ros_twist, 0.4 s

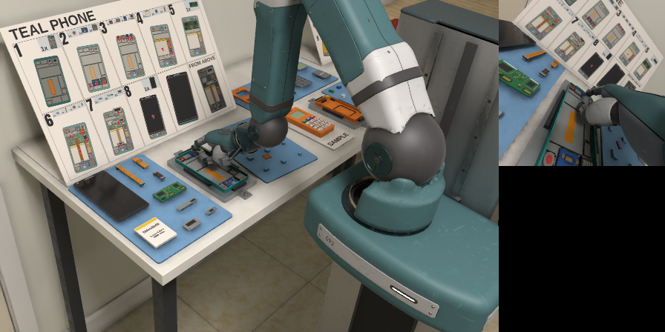R 30 -437 808, -1 -18 -98, -11 -98 18, 0, tips 33 78 95, 28 118 117, 5 40 64. Base. Camera 662 290 1507, -58 -57 -58, -73 68 7

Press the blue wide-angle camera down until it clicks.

twist: {linear: {x: -0.001, y: -0.011, z: 0.052}, angular: {x: 0.00, y: 0.00, z: 0.00}}
gripper: {position: 0.000}
thumb: {thumb_x: 0.000, thumb_y: 0.000, thumb_z: 0.000}
index: {index_x: 0.001, index_y: -0.011, index_z: 0.004}
middle: {middle_x: 0.000, middle_y: 0.000, middle_z: 0.000}
cmd_vel: {linear: {x: 0.000, y: 0.000}, angular: {z: 0.000}}
